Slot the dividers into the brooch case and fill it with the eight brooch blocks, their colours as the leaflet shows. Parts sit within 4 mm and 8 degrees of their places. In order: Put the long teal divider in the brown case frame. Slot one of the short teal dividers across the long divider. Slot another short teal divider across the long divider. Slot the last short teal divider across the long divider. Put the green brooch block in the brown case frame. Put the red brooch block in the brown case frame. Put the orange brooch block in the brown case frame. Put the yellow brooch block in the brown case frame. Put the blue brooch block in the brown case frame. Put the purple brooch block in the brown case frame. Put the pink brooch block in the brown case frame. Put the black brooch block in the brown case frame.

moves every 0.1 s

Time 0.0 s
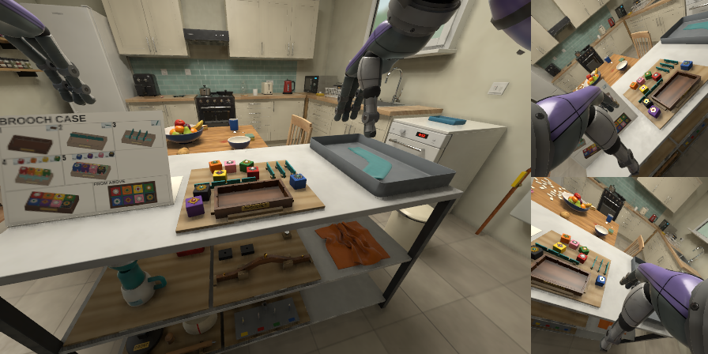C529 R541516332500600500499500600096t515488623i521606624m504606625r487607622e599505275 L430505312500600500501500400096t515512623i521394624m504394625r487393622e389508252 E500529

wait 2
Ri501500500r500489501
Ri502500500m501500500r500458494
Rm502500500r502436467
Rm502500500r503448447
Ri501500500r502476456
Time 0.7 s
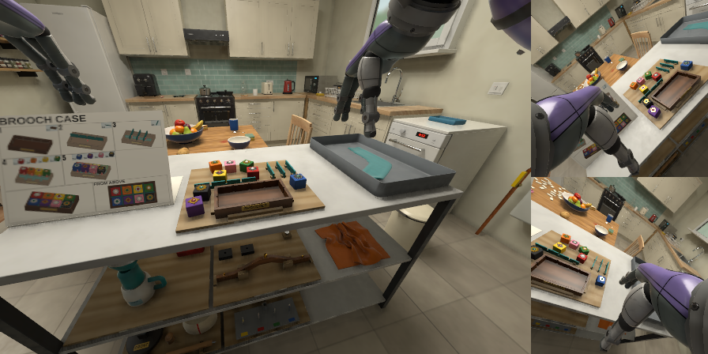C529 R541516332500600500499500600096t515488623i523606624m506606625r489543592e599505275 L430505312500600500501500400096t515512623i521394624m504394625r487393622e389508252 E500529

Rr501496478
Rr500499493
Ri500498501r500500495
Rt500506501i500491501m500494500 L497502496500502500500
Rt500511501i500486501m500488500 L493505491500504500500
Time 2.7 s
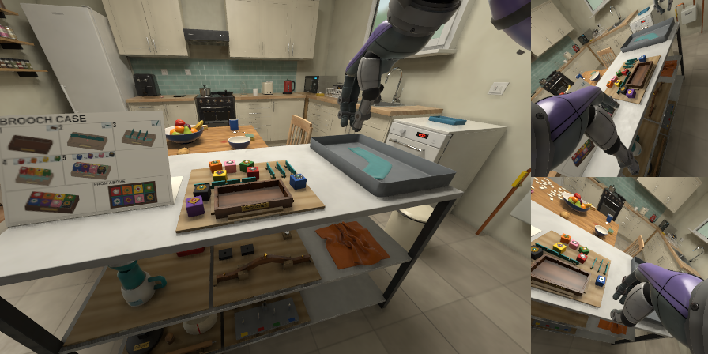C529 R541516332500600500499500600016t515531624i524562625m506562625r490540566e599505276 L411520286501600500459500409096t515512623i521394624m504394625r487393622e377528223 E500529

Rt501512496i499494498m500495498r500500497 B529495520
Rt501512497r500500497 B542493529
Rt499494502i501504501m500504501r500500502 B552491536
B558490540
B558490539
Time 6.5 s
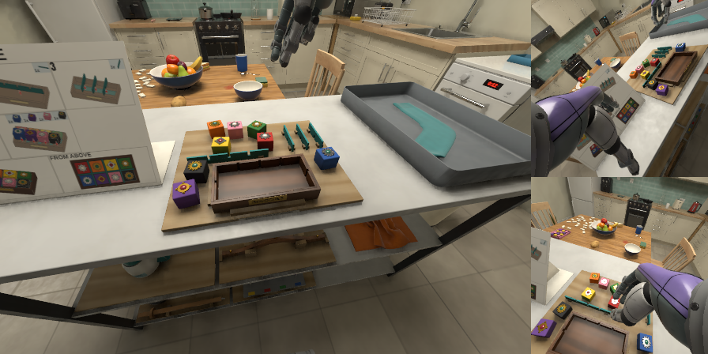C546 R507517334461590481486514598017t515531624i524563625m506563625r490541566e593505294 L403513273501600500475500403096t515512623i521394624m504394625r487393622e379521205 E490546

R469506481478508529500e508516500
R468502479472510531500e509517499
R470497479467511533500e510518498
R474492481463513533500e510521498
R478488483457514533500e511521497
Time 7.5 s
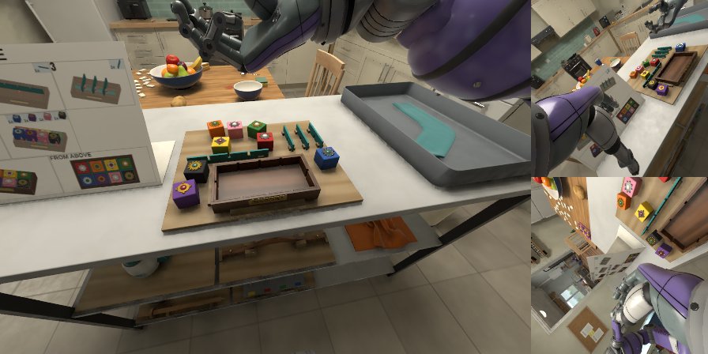C546 R481497321414449494448585508017t515531624i524563625m506563625r490541566e600522292 L403513273501600500475500403096t515512623i521394624m504394625r487393622e379522205 E490546

R498479525440509531500e496509504
R503491533438510530500
R506505538437510528500
R505515538438510526500
R498518537441511524500
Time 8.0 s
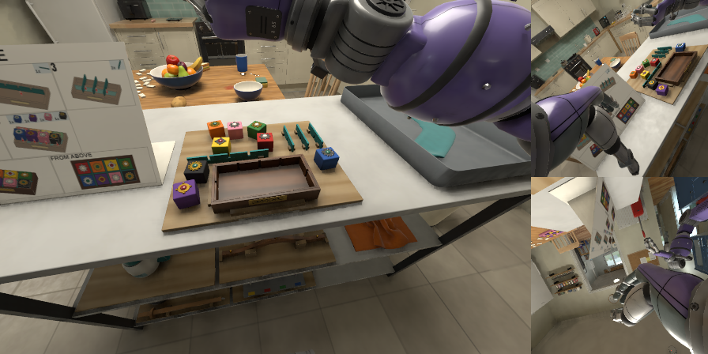C546 R484495342453455576412516455017t515531624i524563625m506563625r490541566e597526295 L403514273501600500475500403096t515512623i521394624m504394625r487393622e379522205 E490546

R487519531446513519500e477485515
R481522522452514514500e471477516
R481527514455516510500e469472514
R486533506457518506500e469474512
R496536501458520506500e473477508 Le500499500
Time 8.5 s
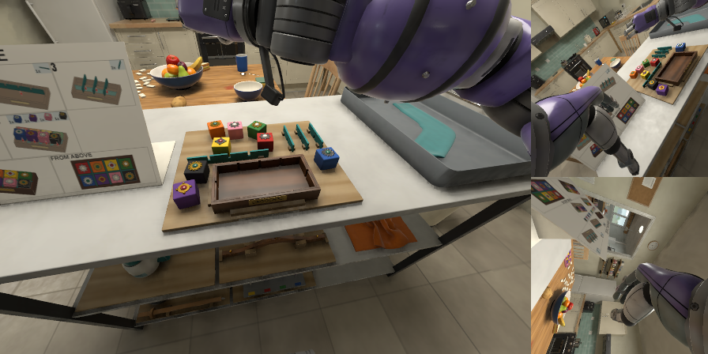C546 R477512354483530594407464494017t515531624i524563625m506563625r490541566e582516302 L403514273501600500475500403096t515512623i521394624m504394625r487393622e379522205 E490546

R509537498457524510500e481484504
R522533498459527514500e493496502
R529529496462529517500e498503501
R529526493465529516500e501504500
R526523490469527513500e500503500
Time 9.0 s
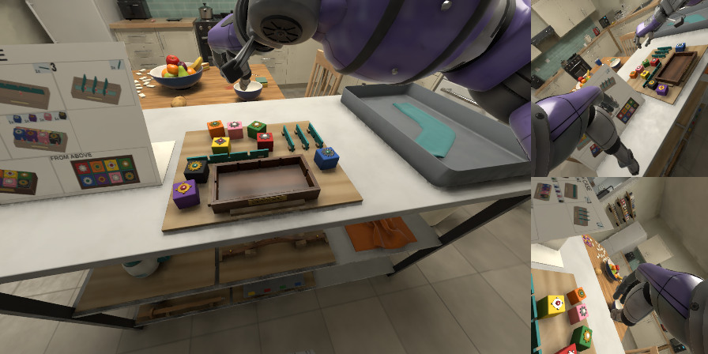C546 R489532350503586550433465565017t515531624i524563625m506563625r490541566e578513304 L403514273501600500475500403096t515512623i521394624m504394625r487393622e379522205 E490546

R522519488474525510500e501503501
R520516487478523508500e501502501
R518513487481521506500
R515510489485517504500
R512507490488514503500
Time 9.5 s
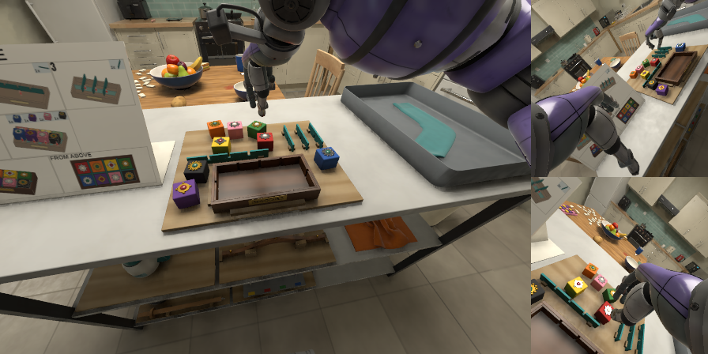C546 R499541342502599511470490595017t515531624i524563625m506563625r490541566e579515303 L403514273501600500475500403096t515512623i521394624m504394625r487393622e379522205 E490546

R509505491490511502500
R506503494493507501500
R503502497496504500500
hold
R500500500500500500500
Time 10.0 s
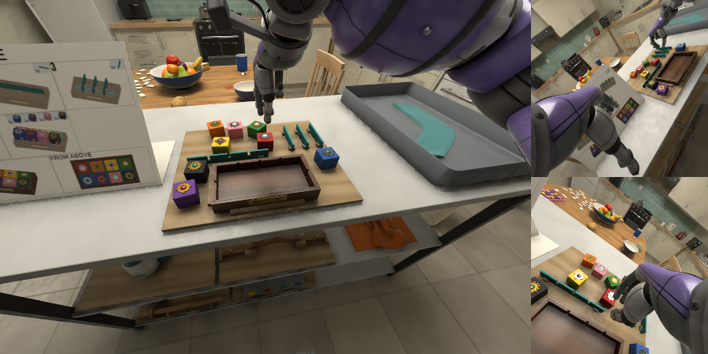C546 R502542339500600500482500598017t515531624i524563625m506563625r490541566e579515303 L403514273501600500475500403096t515512623i521394624m504394625r487393622e379522205 E490546

R500500500
hold
R499501500
R493505502
R486510504
R477517507
R470523509
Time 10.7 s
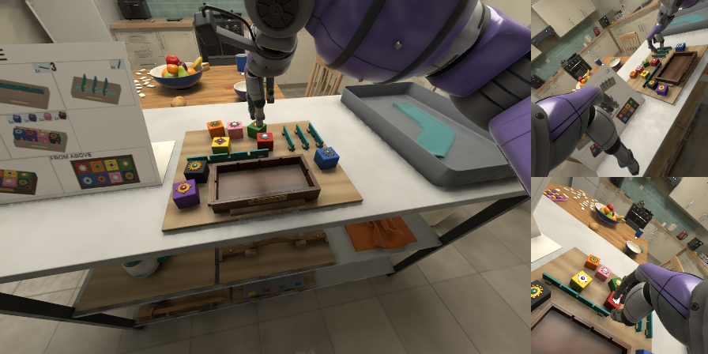C546 R498546340500600500482500598017t515531624i524563625m506563625r490541566e574517306 L403513273501600500475500403096t515512623i521394624m504394625r487393622e379522205 E490546

R468528510
R472531508
R482530505
R491526503e493512502
R497515501e500504500
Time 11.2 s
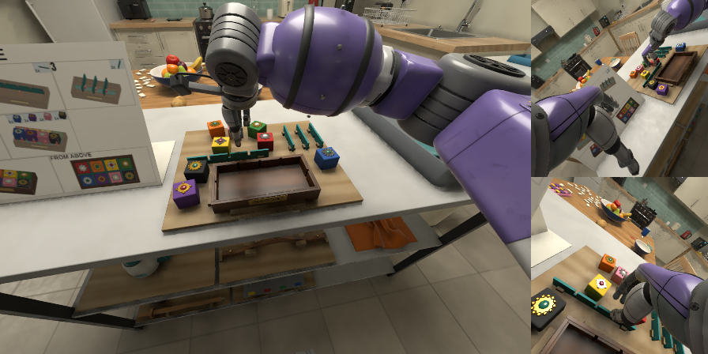C546 R484561344500600499482501598017t515531624i524563625m506563625r490541566e563525308 L403514273501600500475500403096t515512623i521394624m504394625r487393622e379522205 E490546

R499507500
R500502500
hold
hold
hold
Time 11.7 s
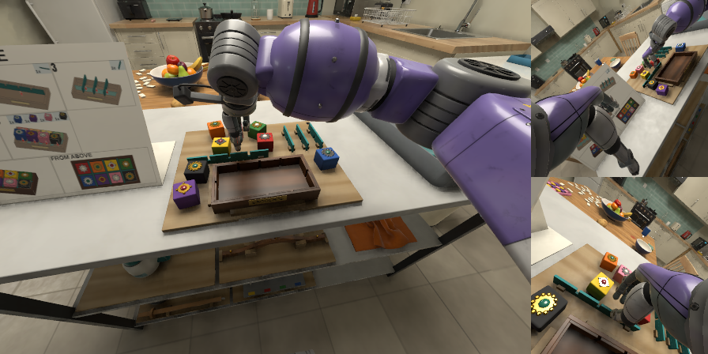C546 R484564344500600500482500598017t515531624i524563625m506563625r490541566e563525309 L403514273501600500475500403096t515512623i521394624m504394625r487393622e379522205 E490546

R500507500
R500514500
R501516500
R501515500
R500513500
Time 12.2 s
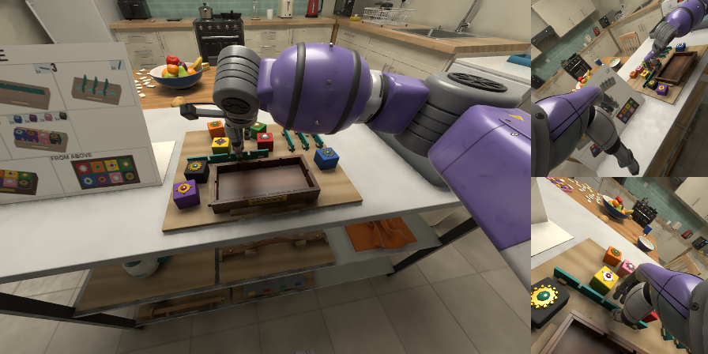C546 R484571344500600500482500598017t515531624i524563625m506563625r490541566e564529309 L403514273501600500475500403096t515512623i521394624m504394625r487393622e379522205 E490546

R500510500
R500506500
R500502500
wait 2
Rt500505500i500496500m500496500
hold
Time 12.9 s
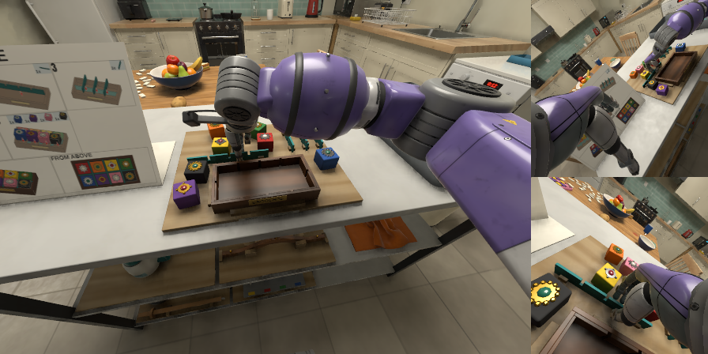C546 R484574344500600500482500598017t515531624i524563625m506563625r490541566e564531308 L403514273501600500475500403096t515512623i521394624m504394625r487393622e379522205 E490546

Rt500505500i500496500m500496500
Rt500504500i500496500m500496500
Rt500504500i500496500m500496500
Rt500504500i500495500m500496500
Rt500504500i500495500m500496500
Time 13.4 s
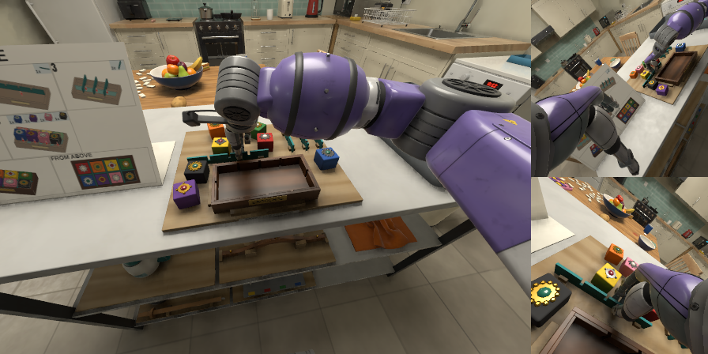C546 R484574344500600500482500598004t515538624i524556625m506557625r490541566e564530308 L403514273501600500475500403096t515512623i521394624m504394625r487393622e379522205 E490546

Rt500499500i499500500m500495500
Rt501505498i499498499m500499499
Rt501512496i499496498m500497498r500500497
Rt502519493i499492497m500495496
Ri498492497m500493496r500500497
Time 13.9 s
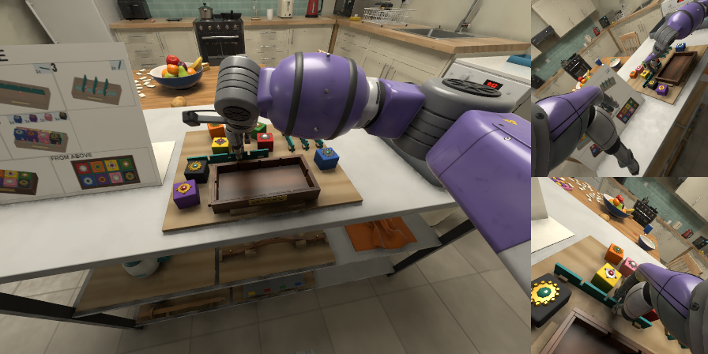C546 R484574344500600500482500598001t515539624i524555625m506555625r490541565e564530308 L403514273501600500475500403096t515512623i521394624m504394625r487393622e379522205 E490546

Ri498491497m499492496r500500497
hold
Rr500500497
Rr500501497
hold
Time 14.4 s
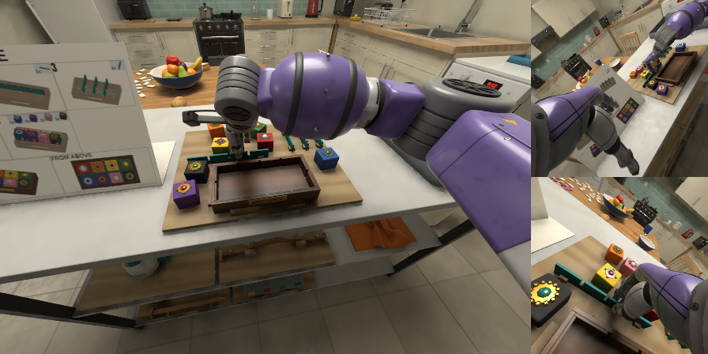C546 R484574344500600500482500598000t515540624i524555626m506555625r490541560e564531308 L403514273501600500475500403096t515512623i521394624m504394625r487393622e379522205 E490546

Rr500498501
Rr500498501
hold
Rr500499501
hold
Rr500499502
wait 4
R500495500
R500489500
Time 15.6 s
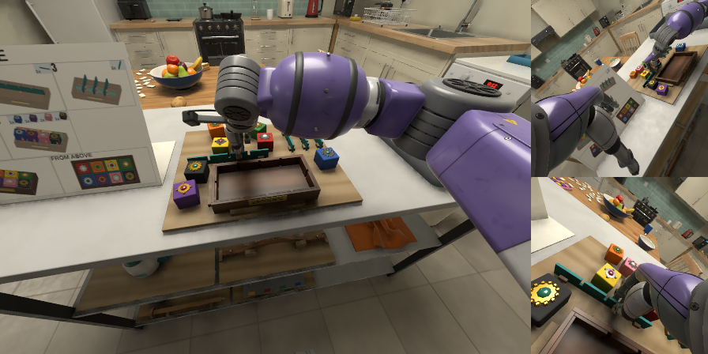C546 R484573344500600500482500598000t515540624i524555626m506555625r490538562e564530308 L403514273501600500475500403096t515512623i521394624m504394625r487393622e379522205 E490546

R500481500
R501475498
R509472491501500500500e509482498
R518473483
R527483474501500500500
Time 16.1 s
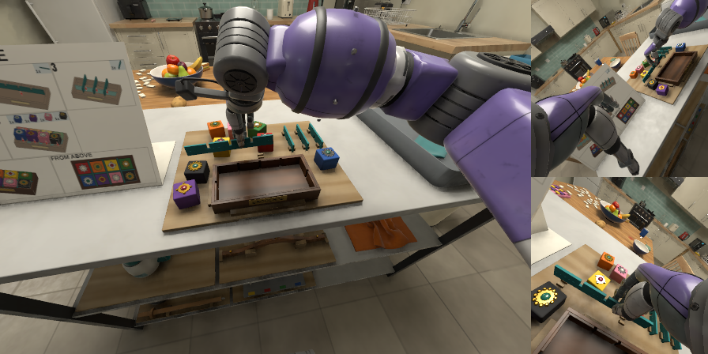C546 R487561341500600501482499598000t515540624i524555626m506555625r490538562e568523308 L403514273501600500475500403096t515512623i521394624m504394625r487393622e380522205 E490546

R533494468501500500500
R534500466501500500500
R532502468
R526506475
R516510484500500500500e518501492
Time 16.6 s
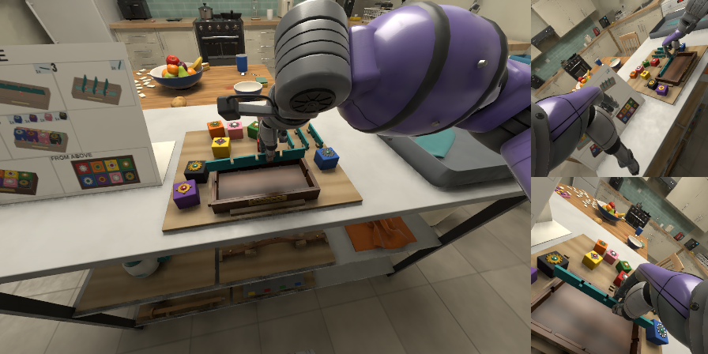C546 R505559324499600504482496598000t515540624i524554626m506555625r490538562e585524302 L403514273501600500475500403096t515512623i521394624m504394625r487393622e379522205 E490546

R508509492e507502496
R502505497e502502499
hold
R500501500
hold
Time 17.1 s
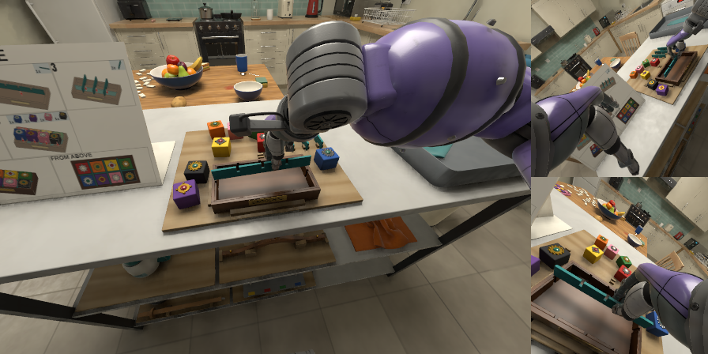C546 R507562322499600504482496598000t515540624i524554626m506555625r490538562e587525301 L403514273501600500475500403096t515512623i521394624m504394625r487393622e379522205 E490546

hold
R501504500501501502500
R502507499502501504500
R501506499
R500504499
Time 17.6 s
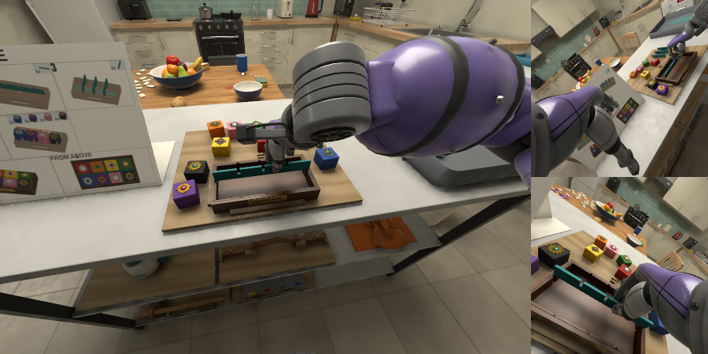C546 R507564322496600505483494598000t515540624i524554626m506555625r490538562e589527300 L403514273501600500475500403096t515512623i521394624m504394625r487393622e379522205 E490546

R500504499
R500504500
R500503500
R500503500
R500502500
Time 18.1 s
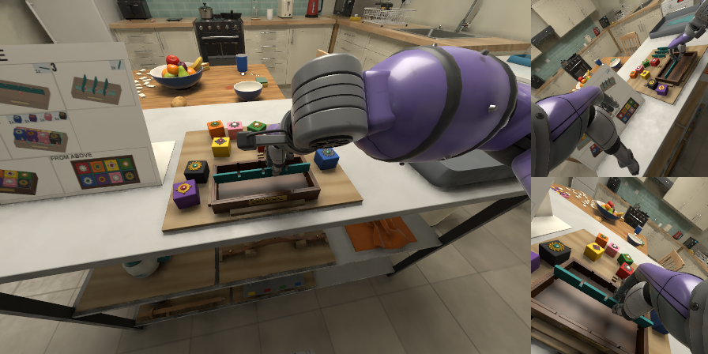C546 R507566321496600505483494598000t515540624i524554626m506555625r490538562e589528300 L403514273501600500475500403096t515512623i521394624m504394625r487393622e379522205 E490546

hold
hold
R500504500
R500508500
R500509500
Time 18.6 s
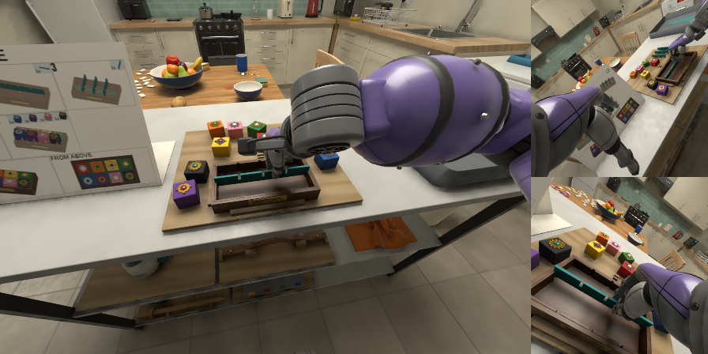C546 R507568321496600505483494598000t515540624i524554626m506555625r490538562e589529300 L403514273501600500475500403096t515512623i521394624m504394625r487393622e379522205 E490546

R500507500
hold
R500501500
hold
hold
R500503500t501512496i499494498m500494498r500499501
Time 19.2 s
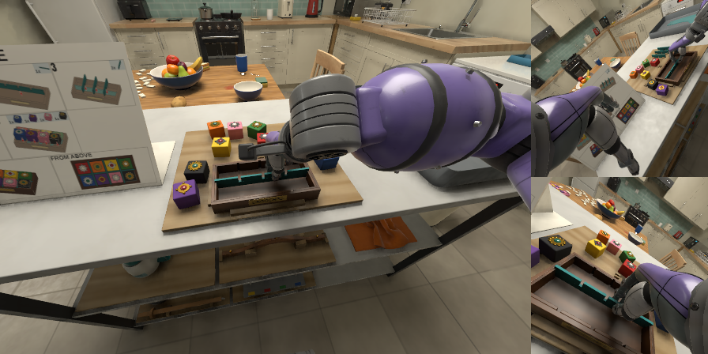C546 R507570322496600505483494598000t515540624i524554626m506555625r490538562e589530300 L403514273501600500475500403096t515512623i521394624m504394625r487393622e379522205 E490546

R500505500t500504499i500498499m500498499r500499500
R500504500t500499500i500501500m500501500r500501500
R500503500t500499500r500501499
Rt500498500i499502500m500502500
Rt500498500i500503500m500503500
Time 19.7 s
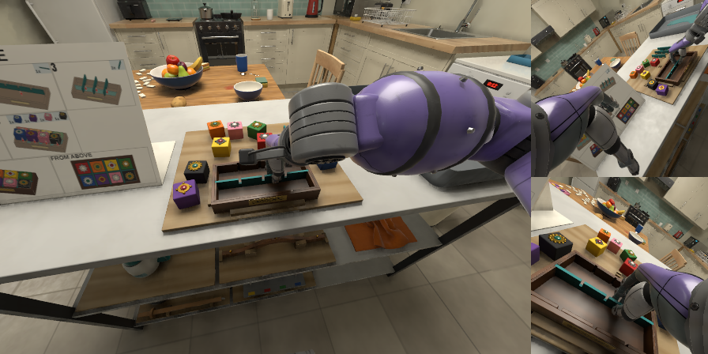C546 R507572322496600505483494598005t515537624i524557626m506557625r490539562e589531300 L403514273501600500475500403096t515512623i521394624m504394625r487393622e379522205 E490546

Rt500494500i500507500m500506500r500500501
R500498500t500494500m500506500r500501503
R500490500
R500481500500497500500r500501503
R502476502500491500500
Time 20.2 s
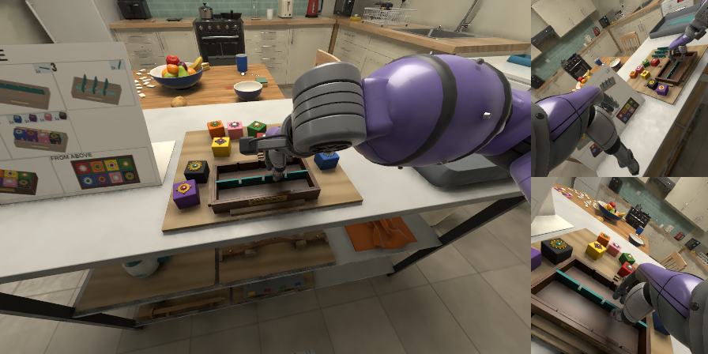C546 R507566322496600505479494598017t515531624i524563626m506563625r490540565e590529300 L403514273501600500475500403096t515512623i521394624m504394625r487393622e379522205 E490546

R505476506500485499500t500499500e517487490
R509484512500482499500e522492486
R513492517500481500500e526498482
R516497520500481500500e524504482
R518499520500481499500e519503484
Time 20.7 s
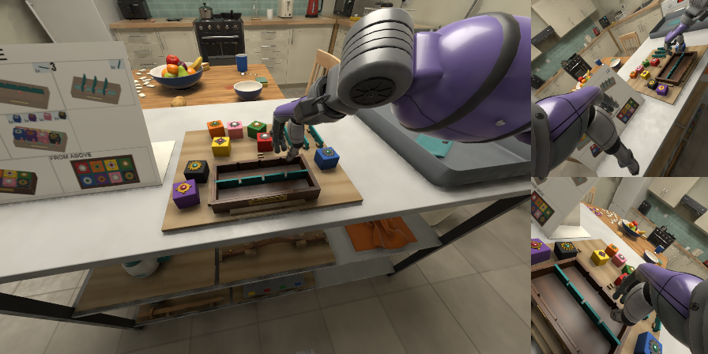C546 R513560329496600504450494587018t515530624i524563626m506563625r490540566e601526292 L403513273501600500475500403096t515512623i521394624m504394625r487393622e379522205 E490546

R517500520500481499500
R517500521500481499500
R518501521500481499500
R517500520500481500500
R517500520500481499500
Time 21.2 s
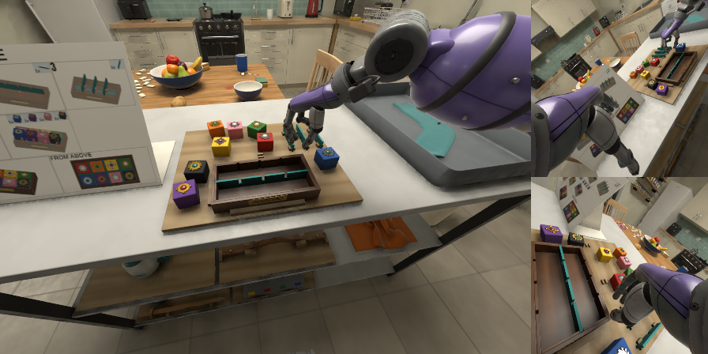C546 R522560340496600502423496564018t515530624i524563626m506563625r490540566e606528287 L403514273501600500475500403096t515512623i521394624m504394625r487393622e379522205 E490546

R517500520500481499500
R516500520500480499500
R516501520500481499500
R517500520501481499500
R517500521501480499500
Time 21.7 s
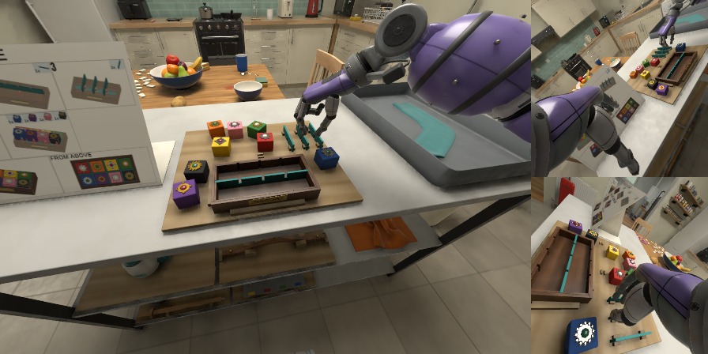C546 R532560352497600501404497528018t515530624i524563626m506563625r490540566e602530291 L403514273501600500475500403096t515512623i521394624m504394625r487393622e379522205 E490546

R517501521500481498500
R517502521500481498500
R516503520500481498500
R515506518500481499500
R509513511501483499500
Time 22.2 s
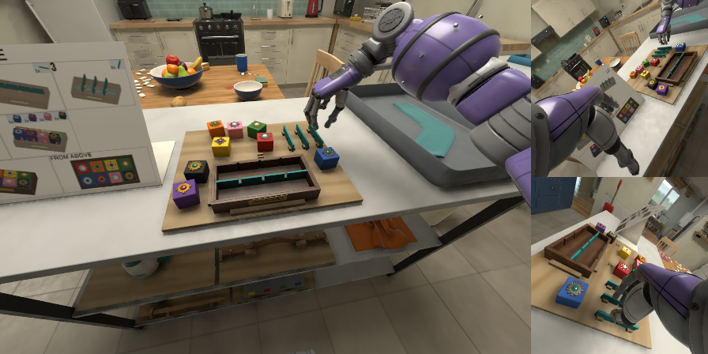C546 R541562362498600499400498493018t515530624i524563626m506563625r490540566e589530300 L403514273501600500475500403096t515512623i521394624m504394625r487393622e379522205 E490546

R504518505501485498500
R502515502500491498500
R501507501500497499500
hold
R500501500
hold
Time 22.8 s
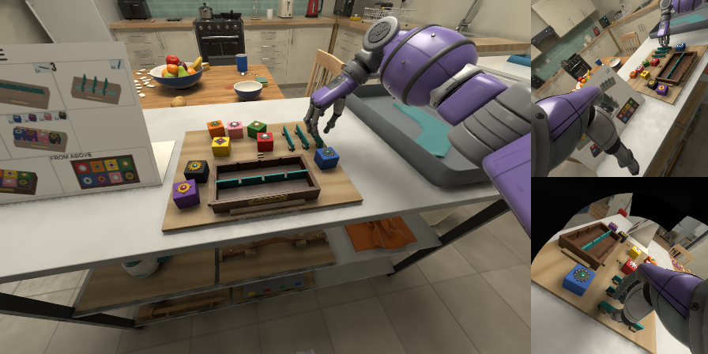C546 R541567363500600500402500481018t515530624i524563626m506563625r490540566e584531303 L403514273501600500475500403096t515512623i521394624m504394625r487393622e379522205 E490546

hold
R500505500
R500509500e502501499
R500510500500501500500
R500509500
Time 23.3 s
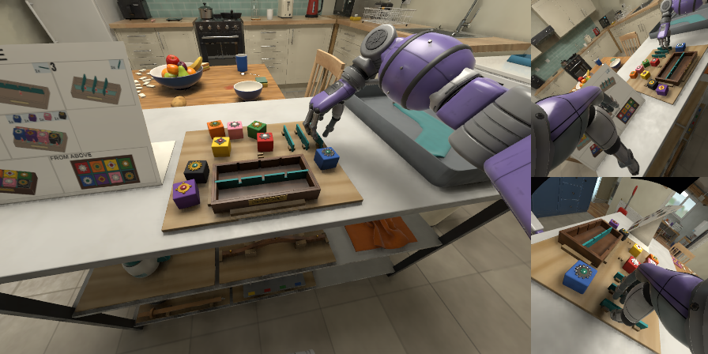C546 R541571363500600500402500482018t515530624i524563626m506563625r490540566e584532302 L403514273501600500475500403096t515512623i521394624m504394625r487393622e379522205 E490546

R500509500
R500508500
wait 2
R500500500
hold
Rt500503500i500496500m501498500
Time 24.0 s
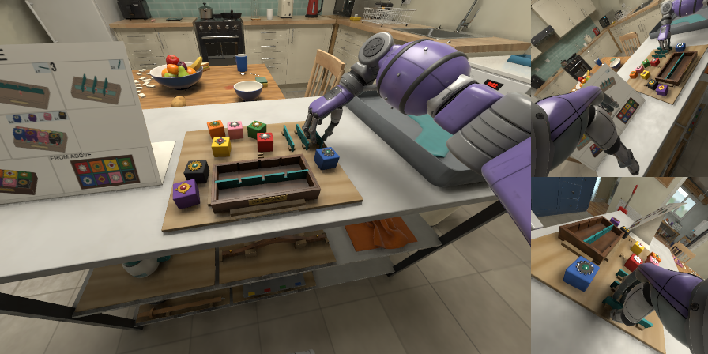C546 R541573363500600500402500482018t515530624i524563626m506563625r490540566e585533302 L403514273501600500475500403096t515512623i521394624m504394625r487393622e379522205 E490546

Rt500505500i500494500m501495500
Rt500505500i500494500
Rt500505500i500493500m500495500
Rt500505500i500493500m500495500
Rt500505500i499494499m500495500
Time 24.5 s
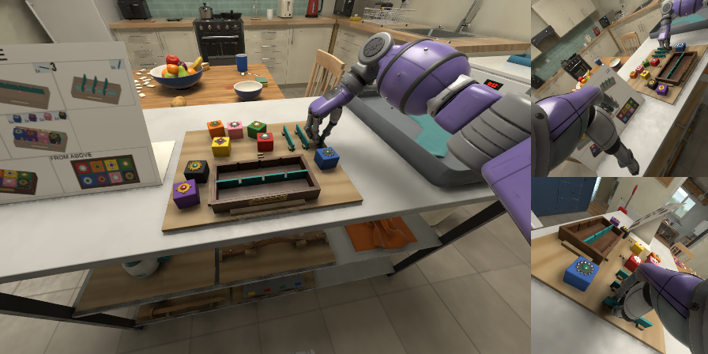C546 R541573363500600500402500482003t515537625i525555627m507556625r490540566e585533302 L403514273501600500475500403096t515512623i521394624m504394625r487393622e379522205 E490546

Rt500501500i499497499m500495500
Rt500502500i499496499m500499500
Rt501509497i498493498m499497498r500501499
Rt502516495i498490497m499495497r500500497
Rt502519493i497488496m499493496
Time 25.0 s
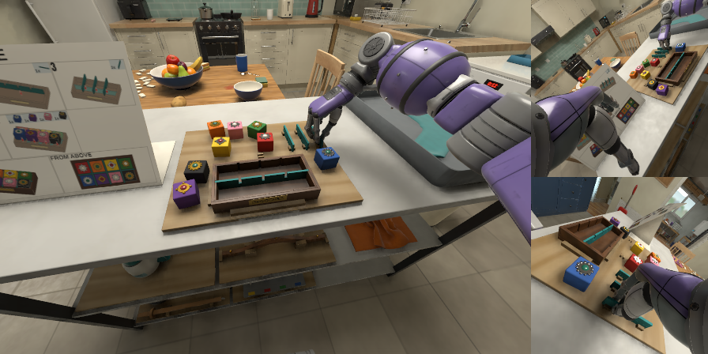C546 R541573363500600500402500482001t515539625i524554627m506555625r490540564e585533302 L403514273501600500475500403096t515512623i521394624m504394625r487393622e379522205 E490546

Ri497488495m499492496r500500497
Rr500500497
hold
Rr500501497
Rt502516493r500498501
Ri498492497r500498501
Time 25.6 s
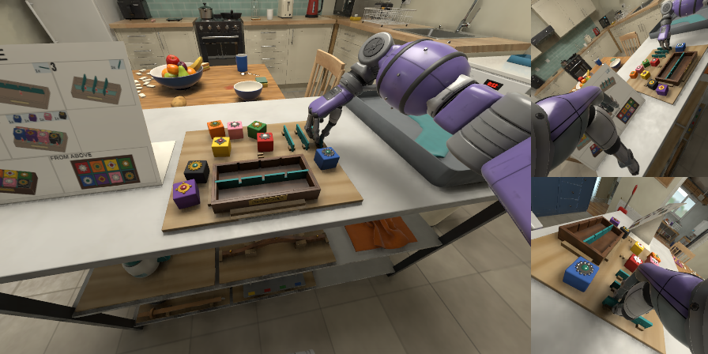C546 R541573363500600500402500482000t515539624i525554626m506554625r490540560e585533302 L403514273501600500475500403096t515512623i521394624m504394625r487393622e379522205 E490546

hold
Rt502516494r500498501
Ri498491497
Rr500499502
hold
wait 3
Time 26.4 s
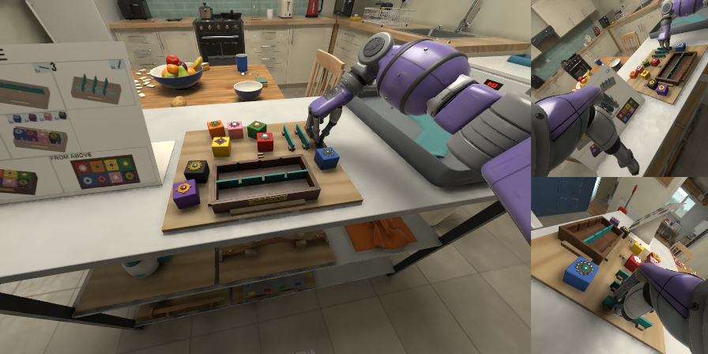C546 R541573363500600500402500482000t515539624i525554627m506554625r490537563e585533302 L403514273501600500475500403096t515512623i521394624m504394625r487393622e379522205 E490546

R501495500
R501489500
R500481500
R499475499
R493472490
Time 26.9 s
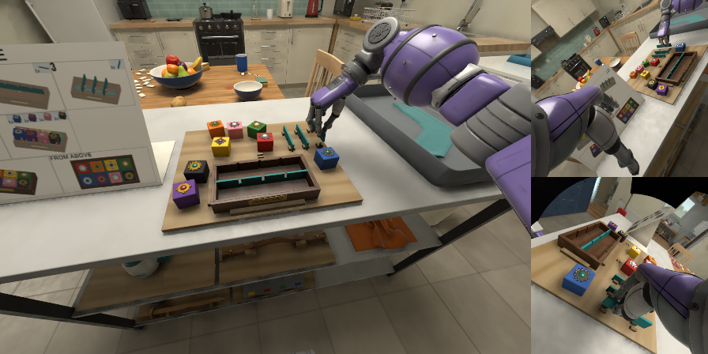C546 R541566363500600500402500482000t515539624i525554626m506554625r490537563e584530302 L403514273501600500475500403096t515512623i521394624m504394625r487393622e379522205 E490546

R487473479500500501500
R482482468e525497486
R477494460
R475500456499500501500
R475501456
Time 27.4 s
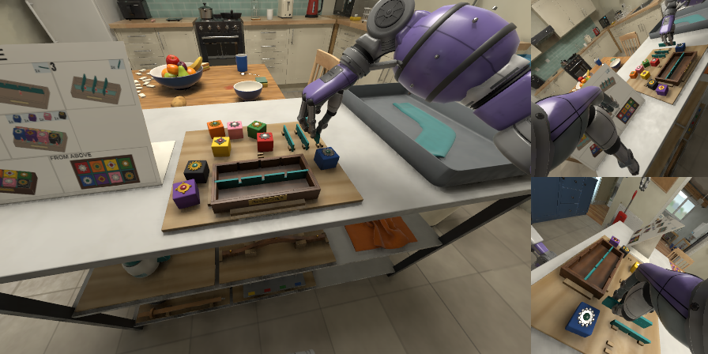C546 R531558345500600500402500482000t515539624i525554626m506554625r490537563e596530296 L403513273501600500475500403096t515512623i521394624m504394625r487393622e379522205 E490546

R474500455499500502500
R474500456
R476501458e510499492
R477501461499499502500
R482505470
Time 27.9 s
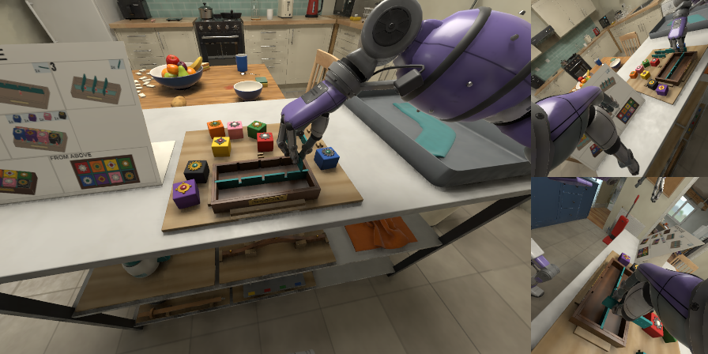C546 R519558324498600500402498482000t515539624i525554626m506554625r490537563e602530291 L403513273501600500475500403096t515512623i521394624m504394625r487393622e379522205 E490546

R489510481
R494509491
R498505497
hold
R500501500
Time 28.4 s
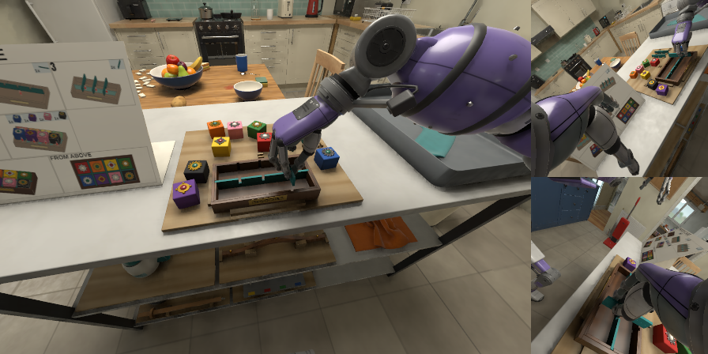C546 R515562316497600499402497482000t515539624i525554626m506554625r490537563e602532291 L403513273501600500475500403096t515512623i521394624m504394625r487393622e379522205 E490546

hold
hold
hold
R501501500500501503500
R502503500500502505500
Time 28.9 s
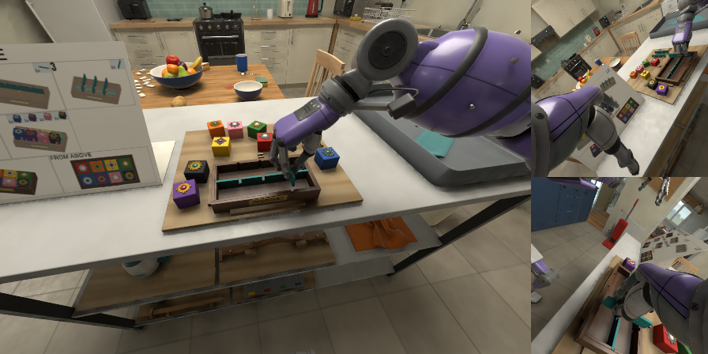C546 R515562316495600499402495482000t515539624i525554626m506554625r490537563e603533290 L403514273501600500475500403096t515512623i521394624m504394625r487393622e380522205 E490546

R502504499500502506500
R502504499500502505500
R501504499500502503500
R500504500
R500504500500500501500
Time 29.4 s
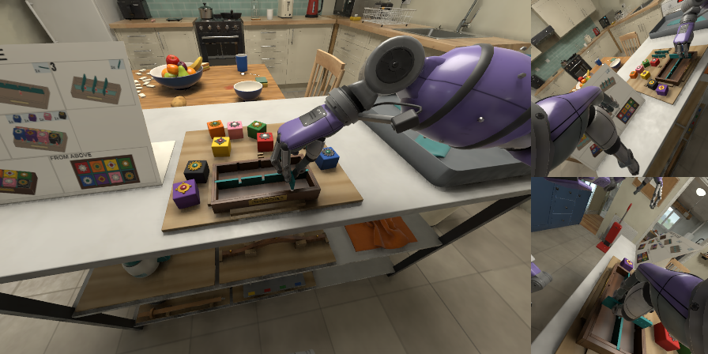C546 R515564316488599499402488486000t515539624i525554626m506554625r490537563e606535287 L403513273501600500475500403096t515512623i521394624m504394625r487393622e379522205 E490546

R500504500
R500504500
R500503500
R500502500
hold
